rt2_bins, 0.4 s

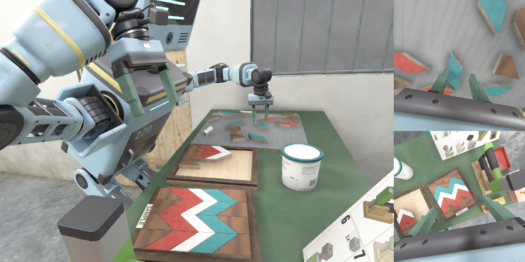R 399 -332 331, 33 -8 -94, -1 -100 8, 110. L 461 408 61, -1 -1 -100, -94 -33 1, 47. Base. Camera 670 -705 444, -42 83 -36, 90 42 -7

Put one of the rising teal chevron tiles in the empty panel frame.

0 128 128 128 128 128 128 0 130 139 120 128 127 139 146 128 128 128
